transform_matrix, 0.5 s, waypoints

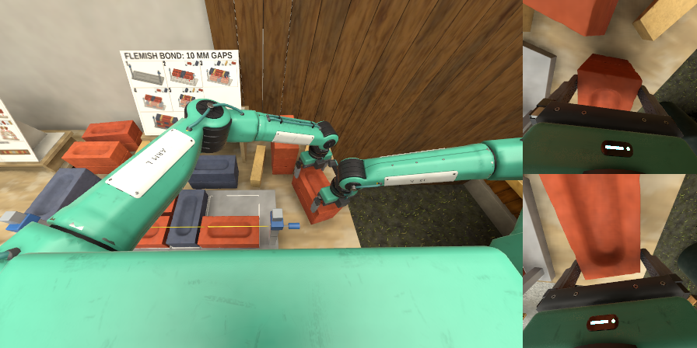R 394 -258 118, 0 1 -100, 28 -96 -1, 110. L 549 -215 120, 0 0 -100, 28 -96 0, 110. Base. Head -1 56. Camera 127 -4 733, 56 -1 -83, -1 -100 0
right matrix: 0.959 0.282 -0.001 0.394 0.282 -0.959 0.009 -0.258 0.001 -0.009 -1.000 0.118; gripper: 0.110
left matrix: 0.959 0.283 0.002 0.549 0.283 -0.959 0.001 -0.215 0.002 0.000 -1.000 0.120; gripper: 0.110
base: 0.000 0.000 0.000
head: -0.014 0.976

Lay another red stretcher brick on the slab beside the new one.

right matrix: 0.960 0.279 0.000 0.394 0.279 -0.960 0.010 -0.258 0.003 -0.010 -1.000 0.119; gripper: 0.063
left matrix: 0.956 0.294 0.007 0.549 0.293 -0.956 0.005 -0.215 0.009 -0.003 -1.000 0.120; gripper: 0.062
head: -0.014 0.967
